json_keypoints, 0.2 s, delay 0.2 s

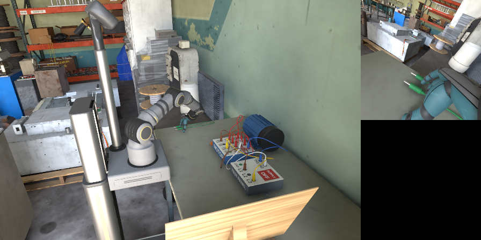R 356 440 14, -38 -2 -93, -5 100 0, 48, tips 13 -2 104, 13 81 104, 5 36 62. Base. Camera 39 -1062 764, 18 89 -41, 97 -23 -6
{"arm": {"points": [401.5, 442.1, 124.7, 358.0, 405.6, 13.6, 354.4, 473.8, 13.6], "thumb": [12.6, -2.2, 103.9], "index": [13.0, 80.9, 104.3], "middle": [5.4, 36.4, 62.5]}, "base": [0.0, 0.0, 0.000]}

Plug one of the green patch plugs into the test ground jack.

{"arm": {"points": [400.0, 460.9, 124.8, 356.7, 424.8, 13.6, 353.2, 492.5, 13.7], "thumb": [12.3, -2.4, 103.3], "middle": [5.4, 36.4, 62.6]}, "base": [0.0, 0.2, 0.000]}
